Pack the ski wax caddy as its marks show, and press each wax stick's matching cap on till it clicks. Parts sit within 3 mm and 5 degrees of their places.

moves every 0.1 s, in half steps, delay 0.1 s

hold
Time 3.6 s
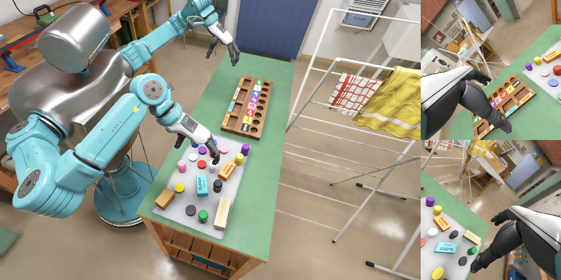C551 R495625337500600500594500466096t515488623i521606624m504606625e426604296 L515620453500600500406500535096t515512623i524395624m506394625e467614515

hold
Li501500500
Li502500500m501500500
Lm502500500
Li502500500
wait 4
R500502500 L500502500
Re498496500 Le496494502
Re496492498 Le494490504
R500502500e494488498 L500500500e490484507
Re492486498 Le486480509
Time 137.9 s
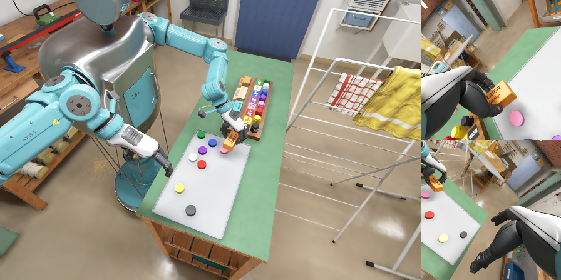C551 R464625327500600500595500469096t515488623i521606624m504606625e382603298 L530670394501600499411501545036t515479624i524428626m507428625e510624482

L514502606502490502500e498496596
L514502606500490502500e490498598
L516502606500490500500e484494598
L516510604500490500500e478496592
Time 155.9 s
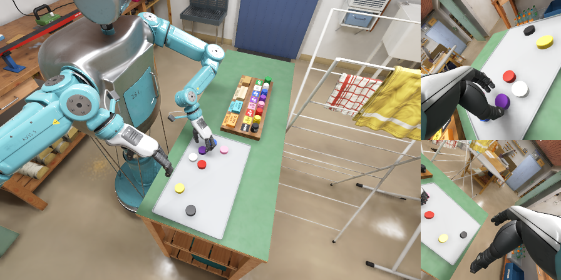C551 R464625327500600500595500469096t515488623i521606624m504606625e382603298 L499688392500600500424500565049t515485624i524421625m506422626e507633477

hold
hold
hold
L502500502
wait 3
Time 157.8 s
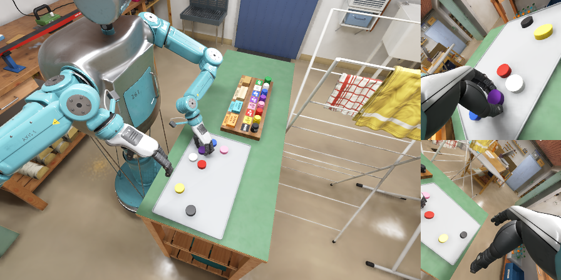C551 R464625327500600500595500469096t515488623i521606624m504606625e382603298 L499696392500600500424500565035t515480625i524431626m506430626e505638477

Lt503469491i498512496m499514494
Lt504461485i498518494m499518492
Lt504463486
L500492502i498519494m500519493
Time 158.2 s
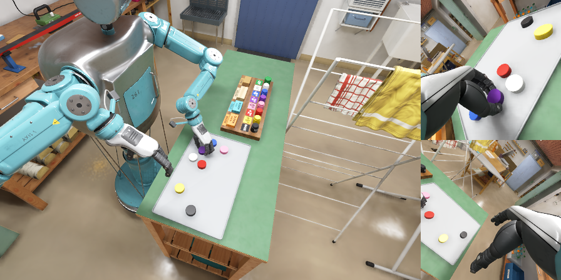C551 R464625327500600500595500469096t515488623i521606624m504606625e382603298 L499696392500600500424500565030t515476624i524431625m506432625e505638477

L500476502
L506454506e514470504
L512430512e520454512
L526420526
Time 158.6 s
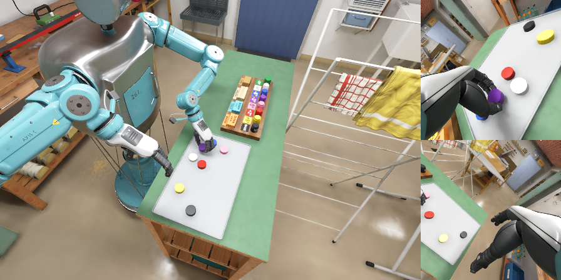C551 R464625327500600500595500469096t515488623i521606624m504606625e382603298 L500690393500600500424500565030t515477624i524431625m507432625e507635478

L543426545500498500500
L557446563500496500500
L569470573500494502500
L573488577500494502500e496474586
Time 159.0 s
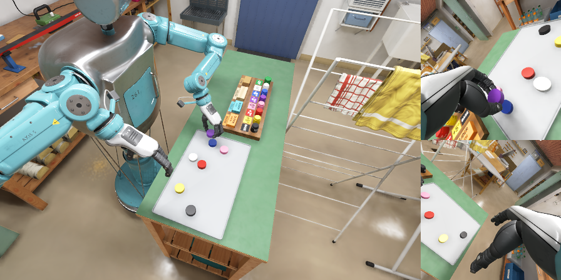C551 R464625327500600500595500469096t515488623i521606624m504606625e382603298 L510676403500600499423501564030t515477624i524431625m507432625e510626488

L575496577500494500500
L576500579500494500500
L576500579500494500500
L576500579500494500500
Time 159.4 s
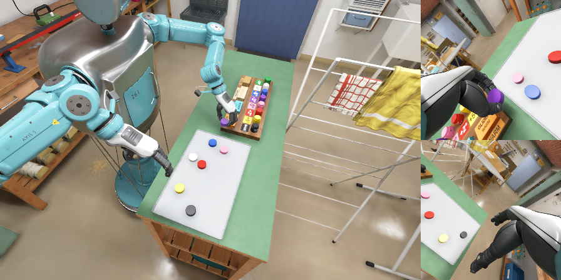C551 R464625327500600500595500469096t515488623i521606624m504606625e382603298 L528675422499600499420500560030t515477624i524431625m507432625e507621511

L574500579500494500500e477482562
L576500579500494500500e479480552
L576500579500496498500
L574502581500496500500
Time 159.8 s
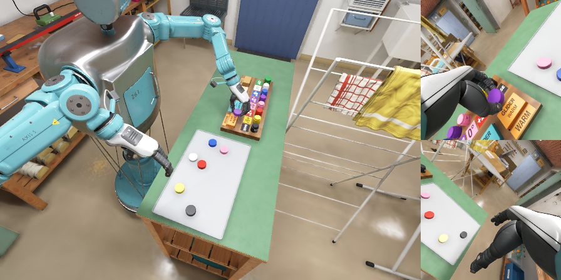C551 R464625327500600500595500469096t515488623i521606624m504606625e382603298 L542675436499600499418500557030t515477624i524431625m507432625e503618520

L574500581500494500500
L576500579
L575500577500496498500
L576502579500496500500
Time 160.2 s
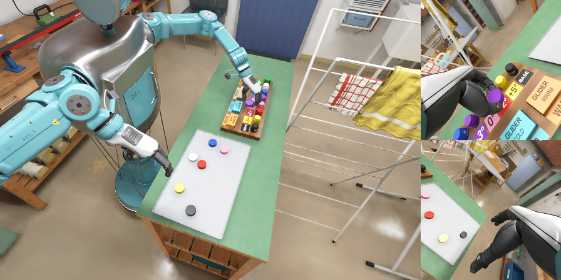C551 R464625327500600500595500469096t515488623i521606624m504606625e382603298 L557675453500600499416500554030t515477624i524431625m507432625e499617528

L574502579500496500500e498492506
L571506577500496500500e504494498
L569512571500494498500
L555518557
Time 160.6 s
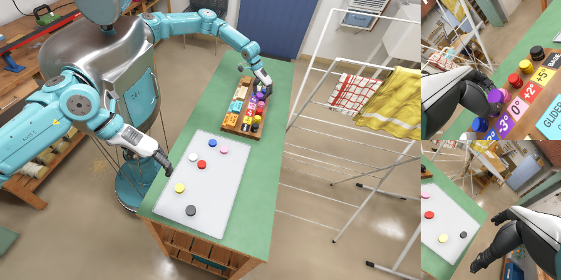C551 R464625327500600500595500469096t515488623i521606624m504606625e382603298 L573676470499600498414500552030t515477624i524431625m507432625e498615530

L535524537502496500500
L516518518500496500500
L506510506
hold
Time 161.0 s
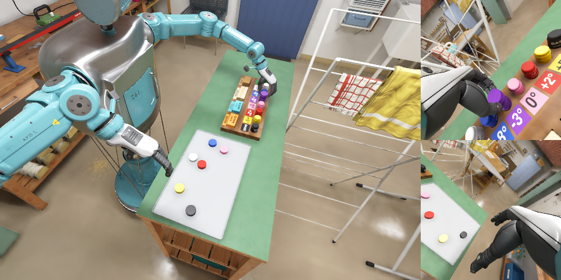C551 R464625327500600500595500469096t515488623i521606624m504606625e382603298 L579680476499600498413500549030t515477624i524431625m507432625e499618527

hold
hold
L498502500502500500500
L498504502
L498506502502500498500
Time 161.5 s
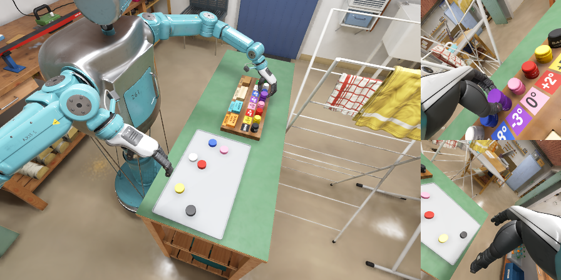C551 R464625327500600500595500469096t515488623i521606624m504606625e382603298 L579680476500600499413500549030t515477624i524431625m507432625e499618527

L500510500
L500512500
L500512500
L500512500
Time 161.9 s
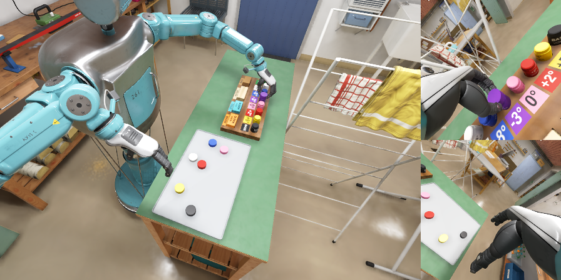C551 R464625327500600500595500469096t515488623i521606624m504606625e383603298 L579682477501600500413501549030t515477624i524431625m507432625e499619527

L500512500
L500510500
L500510498
L500514498
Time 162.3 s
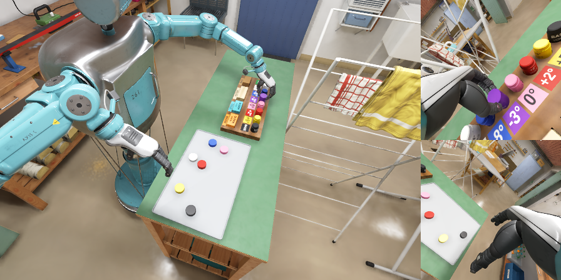C551 R464625327500600500595500469096t515488623i521606624m504606625e382603298 L579684477501600499413501549030t515477624i524431625m507432625e499619527

L500518500
L498522500
L498526500
L498526500
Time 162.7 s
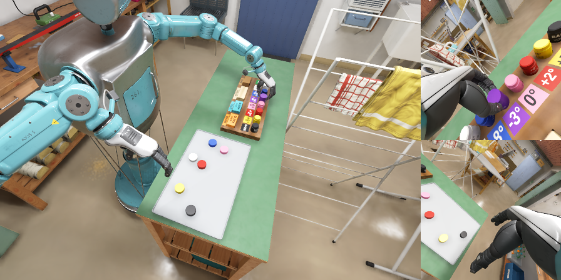C551 R463625327500600500595500469096t515488623i521606624m504606625e382603298 L580685477501600499413502549030t515477624i524431625m507432625e499620527

L500502500
L500500500
hold
hold
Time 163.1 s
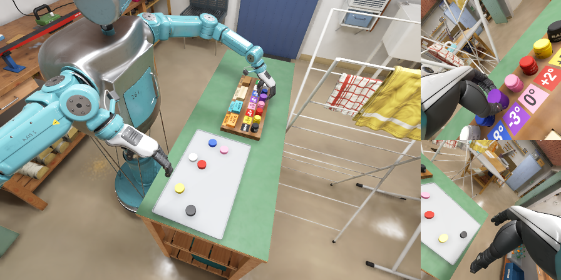C551 R464625327500600500595500469096t515488623i521606624m504606625e382603298 L580685477500600500413501549030t515477624i524432625m507432625e499620527

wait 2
L498502500t502476493i498511497m499512496
Lt500496500i500502500m500502500
Lt500501500i500499500m500499500
Lt500501500i500499500m500499500
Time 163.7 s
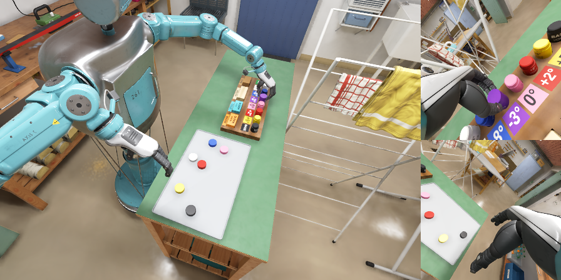C551 R464625327500600500595500469096t515488623i521606624m504606625e382603298 L579684476501600499413501549031t515478624i524431625m507432626e499620527

L498502502t500501500i500498500m500498500
Lt500502500i500498500m500498500
Lt500506500i500493500m500492500
Lt500504500i500493500m500492499
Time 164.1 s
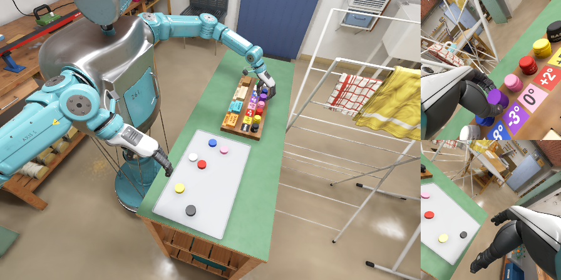C551 R464625327500600500595500469096t515488623i521606624m504606625e383603298 L579685477500600500413501549037t515481625i524428625m507429626e499620527

Lt500502500i500496500m500495500
Lm500499500
hold
L500496498t500501500i499499500m499499500
L498484494
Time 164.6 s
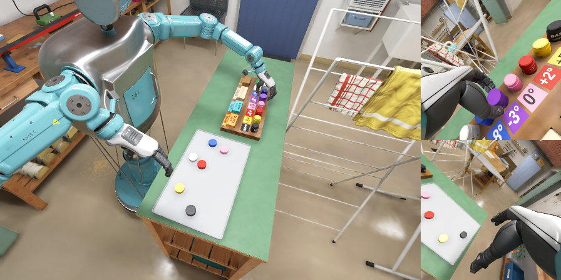C551 R464625327500600500595500469096t515488623i521606624m504606625e383603298 L579685477500600500413501549046t515484625i524423625m507423626e499620527

L490468486500502500500
L471460465500512500500i500499500
L453462439500522500500
L438474421500524502500
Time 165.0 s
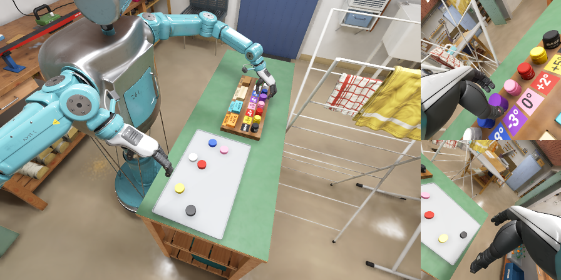C551 R464625327500600500595500469096t515488623i521606624m504606625e383603298 L576679473501600499415501552048t515484625i523422625m506421626e499618528

L432484411500522502500
L428494407500522500500e510494486
L428498407500524500500
L428500409500524502500
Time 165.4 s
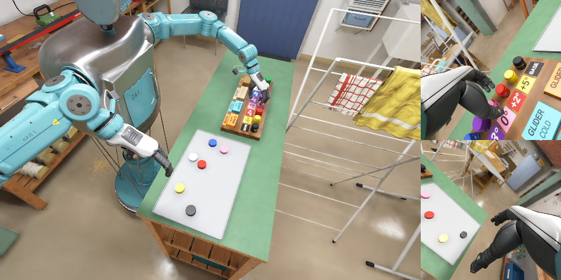C551 R464625327500600500595500469096t515488623i521606624m504606625e382603298 L563675455500600500424500566048t515485625i524421625m506421626e499617527

L428502409500524502500
L430500409500522500500
L428500409500522500500e521504458
L428500409498522500500e523504452
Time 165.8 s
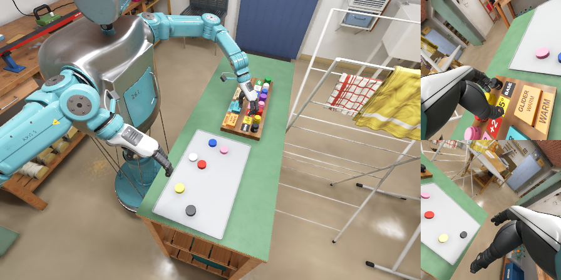C551 R464625327500600500595500469096t515488623i521606624m504606625e382603298 L546675434500600500438500579048t515485625i524421625m506421626e504618518

L428500409498522500500e523506446
L430500409500524502500
L430500407500526502500
L428500407500524500500
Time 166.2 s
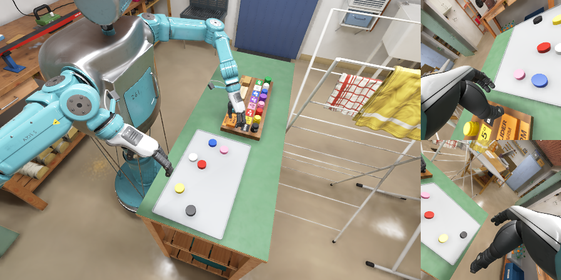C551 R464625327500600500595500469096t515488623i521606624m504606625e383603298 L532675417500600500451500587048t515485625i524421625m506421626e508619509

L428500409500522500500
L428500409500522500500e510504418
L430502409500522500500e506502414
L430506409498522500500e500508412
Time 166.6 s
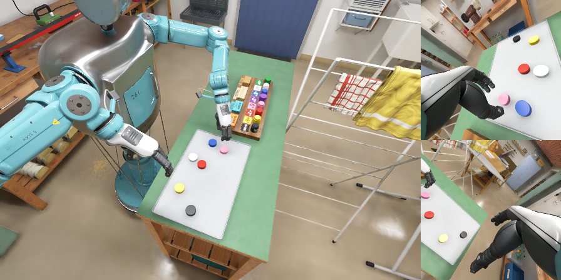C551 R464625327500600500595500469096t515488623i521606624m504606625e383603298 L517675397500600501466499594048t515485625i524421625m506421626e511621493

L432516411498520500500e492514412
L438534421500522500500
L447548435500524500500
L467552459498520500500
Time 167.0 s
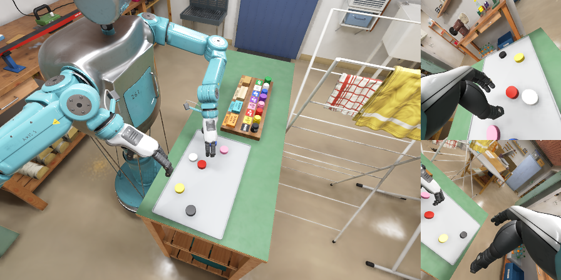C551 R464625327500600500595500469096t515488623i521606624m504606625e382603298 L503679379500600501481499598048t515485625i524421625m506421626e510623474

L486542482498514500500
L496524496
L500508500
L500502500500500500500
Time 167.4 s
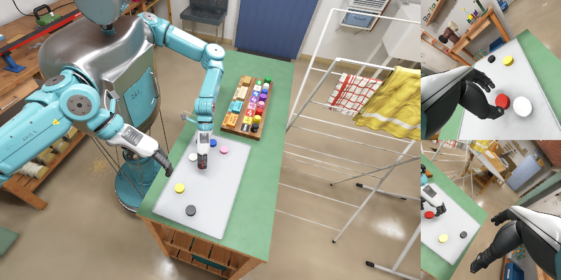C551 R464625327500600500595500469096t515488623i521606624m504606625e382603298 L498688373500600500492500600048t515485625i524421625m506421626e507628468

hold
hold
L502510500
L504524500
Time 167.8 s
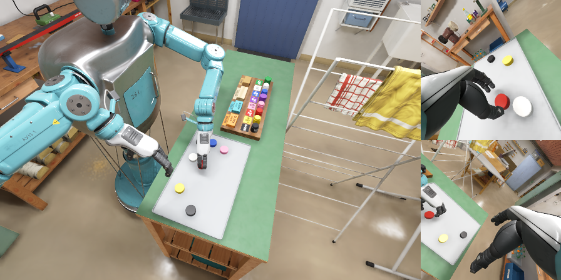C551 R464625327500600500595500469096t515488623i521606624m504606625e382603298 L499688373500600500492500600048t515485625i524421625m506421626e507629468

L502532500
L502534500t500497500i500503500m500503500
L500530500t500494500i500505500m500506500
L500520500
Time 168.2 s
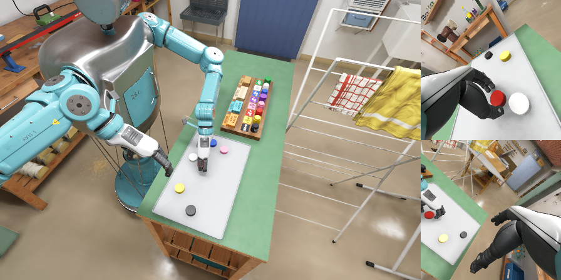C551 R464625327500600500595500469096t515488623i521606624m504606625e382603298 L499695373500600500492500600043t515482625i524424625m506424626e506633468

L500510500t500495500i500505500m500506500
Lt500495500i500505500m500506500
Lt500495500i500505500m500506500
Lt500500499i500502500m500501500
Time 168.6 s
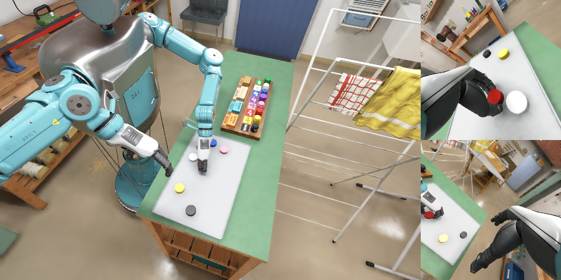C551 R464625327500600500595500469096t515488623i521606624m504606625e382603298 L499697373500600500492500600034t515478625i524429626m506430626e505634468

Lt501486497i499506499m500506498
Lt503472491i499512497m500512495
Lt504462485i498518494m500518492
Lt504464486
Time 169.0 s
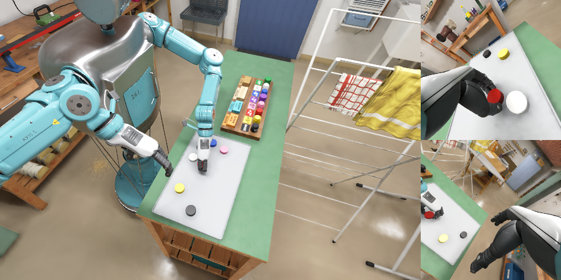C551 R464625327500600500595500469096t515488623i521606624m504606625e382603298 L499696373500600500492500600031t515476624i524429626m506431626e505633468

Lt504464486i497519494m499519492
L500492500
L502476500
L506452506e514468508
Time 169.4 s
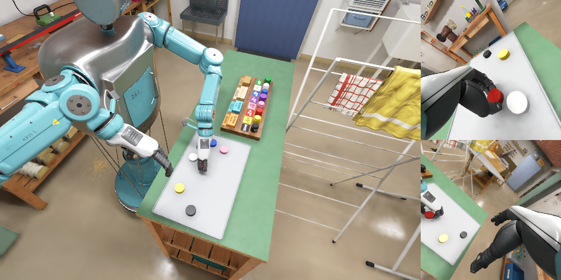C551 R464625327500600500595500469096t515488623i521606624m504606625e382603298 L499695373500600500492500600030t515475624i524430625m505431625e505633468

L512428514
L527420529500494500500
L543426545500484500500
L557448563500474500500
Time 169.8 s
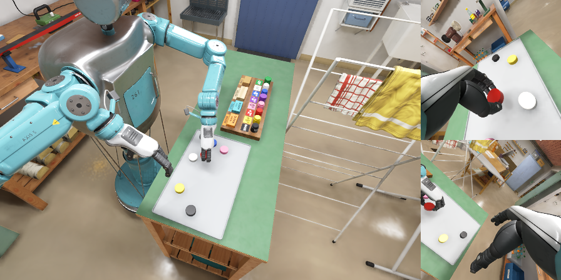C551 R464625327500600500595500469096t515488623i521606624m504606625e382603298 L505679379500600500487500599030t515475624i524430625m505431625e510624475

L569470573500468500500
L574488581500464502500e505486576
L576496581500464500500e501488572
L576500581502466500500e495492570
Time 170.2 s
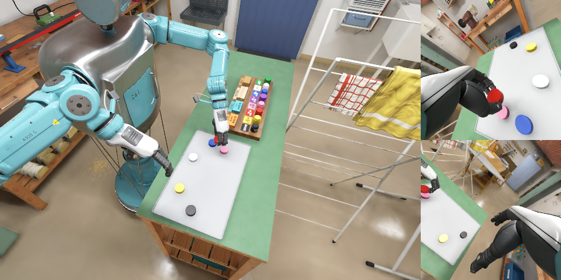C551 R464625327500600500595500469096t515488623i521606624m504606625e382603298 L518675393500600499466501594030t515475624i524430625m505431625e511621487

L578502583502470500500e493494566
L576502583500472500500e489494564
L576502583500474500500
L576500581500474500500
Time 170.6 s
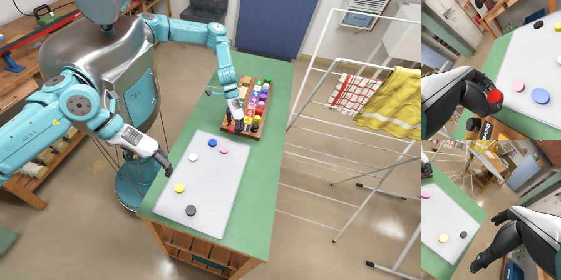C551 R464625327500600500595500469096t515488623i521606624m504606625e382603298 L534675411500600499446500584030t515475624i524430625m505431625e510620502

L576500581502476500500
L578500581502476498500t503464486
L578500583500476498500
L576502583500476500500e489490534
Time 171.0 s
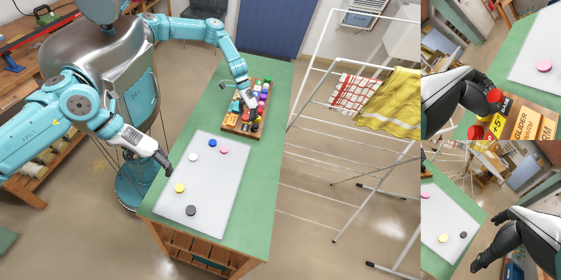C551 R464625327500600500595500469096t515488623i521606624m504606625e382603298 L550675428500600500432500573030t515475624i524430625m505431625e507619512

L576504583500476500500
L571510577500476500500
L563518567500474500500
L547520549500474498500
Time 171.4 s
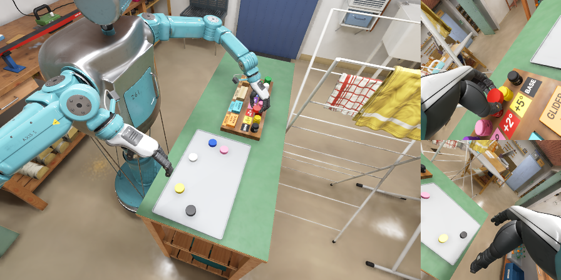C551 R464625327500600500595500469096t515488623i521606624m504606625e382603298 L565677445500600500420500560030t515475624i524430625m505431625e505618518

L524520526500480498500
L508514510500488500500
L502506502502494500500
hold
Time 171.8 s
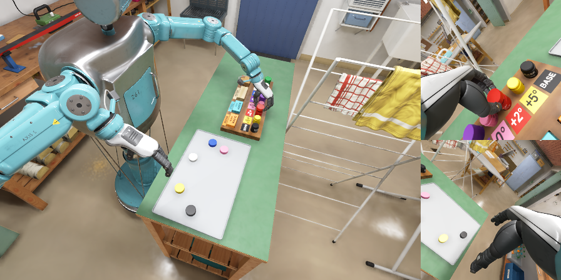C551 R464625327500600500595500469096t515488623i521606624m504606625e382603298 L570680450500600499413500549030t515475624i524430625m505431625e504620518

hold
hold
L498502498498500500500
L498506498
L500510500498500502500
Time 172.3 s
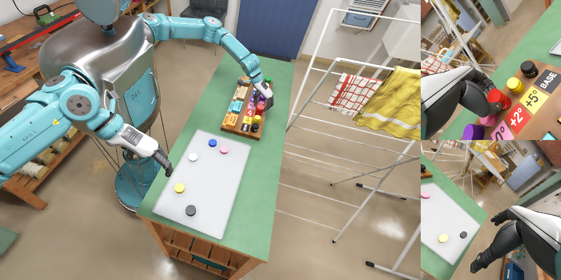C551 R464625327500600500595500469096t515488623i521606624m504606625e383603298 L570680450500600499413501549030t515475624i524430625m505431625e504620518

L500510500
L500512500
L500512500
L500512500
